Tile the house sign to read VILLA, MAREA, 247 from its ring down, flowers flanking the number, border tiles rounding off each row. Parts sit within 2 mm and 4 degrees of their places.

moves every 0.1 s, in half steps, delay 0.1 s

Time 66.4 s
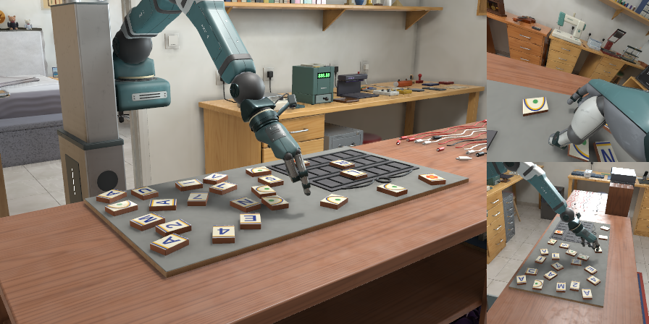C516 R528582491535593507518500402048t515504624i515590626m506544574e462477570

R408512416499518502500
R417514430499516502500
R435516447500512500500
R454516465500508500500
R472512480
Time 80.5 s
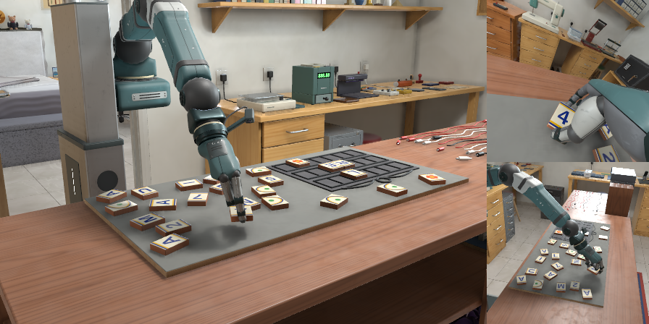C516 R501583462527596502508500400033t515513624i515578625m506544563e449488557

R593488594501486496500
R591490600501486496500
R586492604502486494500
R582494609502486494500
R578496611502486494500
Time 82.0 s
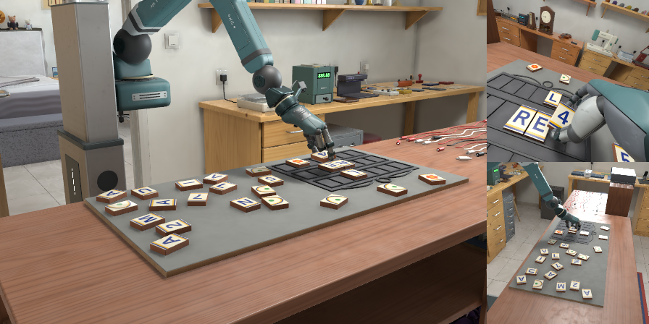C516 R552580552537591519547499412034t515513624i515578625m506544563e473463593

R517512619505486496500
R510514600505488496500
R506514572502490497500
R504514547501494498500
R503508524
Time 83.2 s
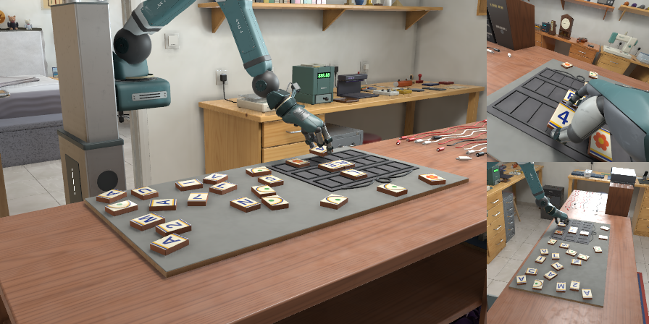C516 R556584579538589526557500418034t515513624i515578625m506544563e478462605

Rt502512499i501488499
Rt500511499i501489499
Rt500510499i501490499
Rt499509499
R500502500i500491499
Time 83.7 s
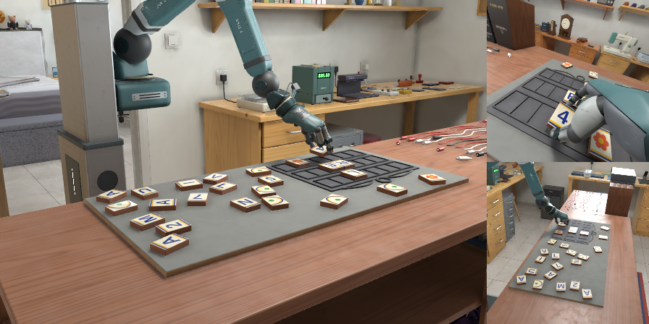C516 R556584579538589526557500418035t517512624i515578626m506545563e478462605

R501512498498498503500t499508500
R501524498497494505500i501492499
R501524498
R500514500
R500508500500500500500
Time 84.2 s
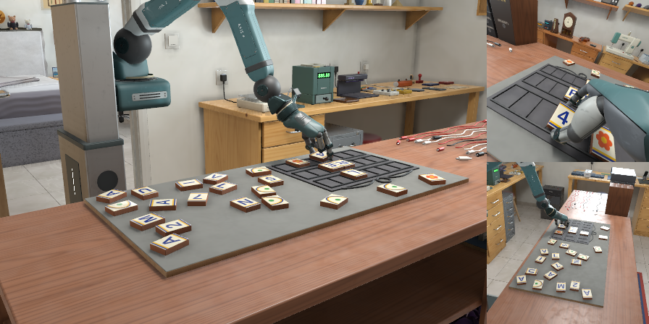C516 R556589579535590526559500419035t516512625i515578626m506545563e480464604

R498506499m500499501
R500504500
Rt500508499
R500502500
hold
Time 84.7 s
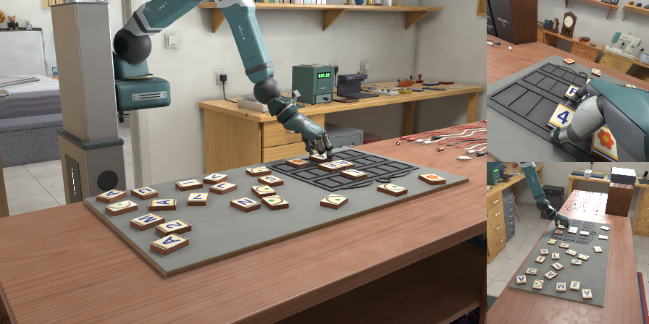C516 R556590579535590526559500419035t516512625i515578626m506544564e481465603

hold
hold
Rt500504500i500496500
Rt500500501i500499500
Rt500498500i500502500
Rt500496500i500504500
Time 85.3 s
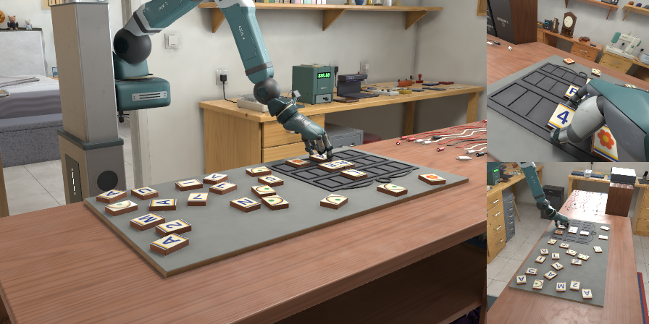C516 R556590579535590525559500419036t516511625i515578626m506544564e481465603

Rt499491500i500512500m500499503
Rt499492499i500513499m500500506
Rt499497499i500509499m500499507
Ri500502500m500500506
R500498500t500502500m500500505
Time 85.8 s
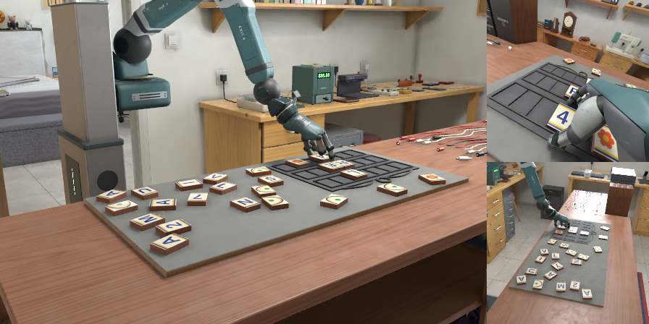C516 R556590579535590525559500419050t515502624i515590625m506544569e481466603

Ri500499500
R500492500i500499500
R500482500m500500501
R495474487499502502500i500499500
R486472464498504503500
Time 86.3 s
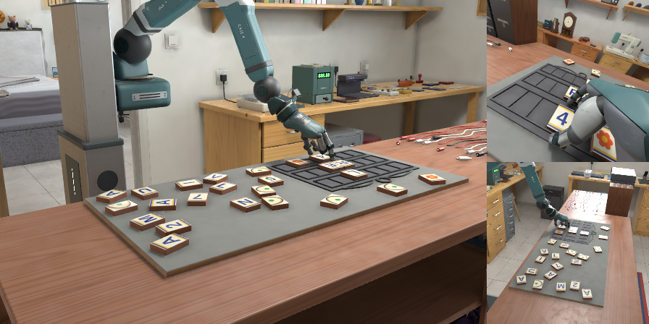C516 R556588579535590525559500419048t515504624i515590625m506544574e480464604

R474474433497508505500
R461480402495512507500
R449486384494514508500
R438490376494514508500
R428496376493516510500
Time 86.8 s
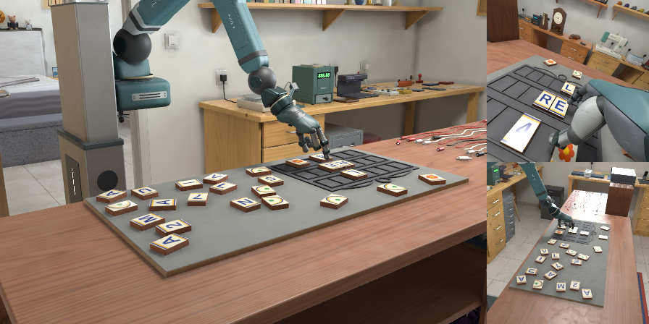C516 R548582560533592520552500414047t516504624i515589625m506544574e473460597

R421500376493516510500
R413504380495516511500
R406506383496516509500
R408510394496514509500
R417514413497512508500
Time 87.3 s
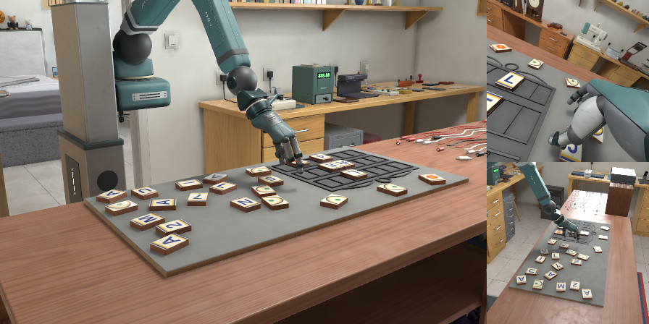C516 R527582528527596511539500408047t516504624i515589625m506544574e463461584

R434518434498510506500
R455520456499506504500
R474514474
R488506489499500502500
hold
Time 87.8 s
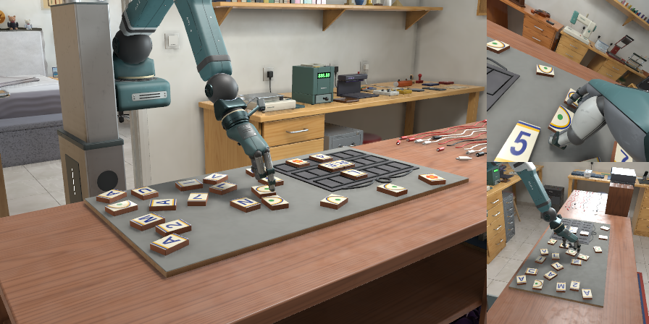C516 R513586513523597508532500405047t516504624i515589625m506544574e458464576

hold
hold
hold
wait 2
R500512500
R500522500
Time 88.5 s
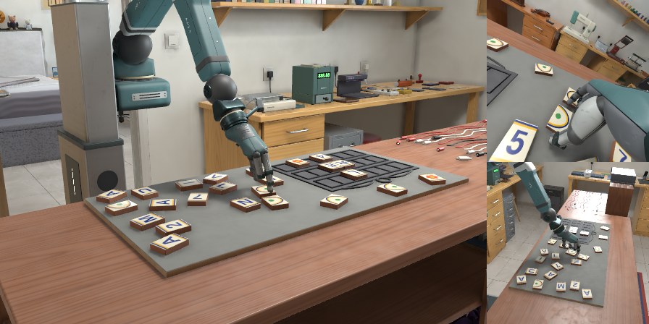C516 R512587512522597507532500405047t516504624i515589625m506544574e458464576

R500520500
R500514500
hold
hold
Rt500506500i500494500
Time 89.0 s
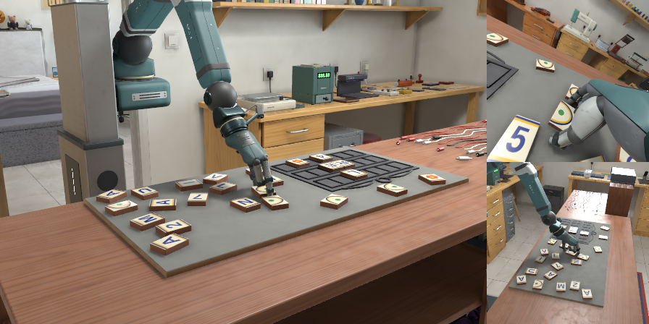C516 R512591513522597508532500405047t516504624i515589625m506544574e459467574

Rt500512500i500488500
Rt500512500i500488500
Rt500511500
Rt499501500i500498500
Rt500509499i501491499m500500498
Rt501516498i502483497m500500497
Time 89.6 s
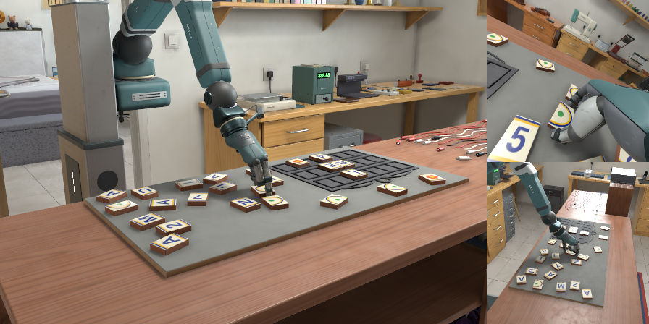C516 R512591513522597508532500405035t515512625i515580626m506544574e459467574

Rt501519497i502480496
Rt501521497i502479496m500500497
Rm500500497
Rm500500497
Rm500500497
hold
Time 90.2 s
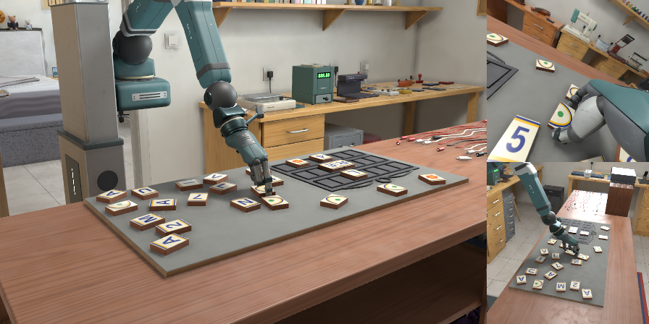C516 R512591513522597508532500405033t515513624i515578625m506544569e459467574

R500494500t501522497m500500497
R500488500
R500480500m500500497
R500474503
R511474520500498500500
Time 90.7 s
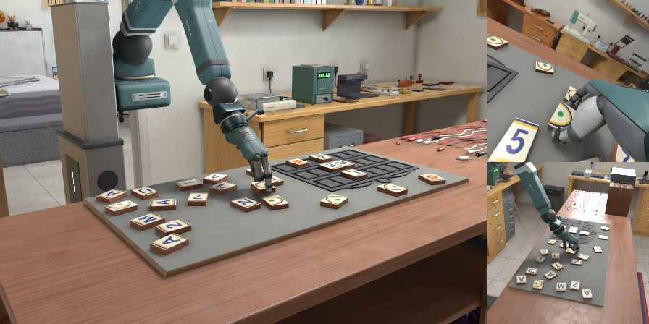C516 R512588513522597507532500405033t515513624i515578625m506544565e458466575

R521476539501494498500m500501498
R534482563501490498500
R542488583501486498500
R546492598501484498500
R544494604501482498500
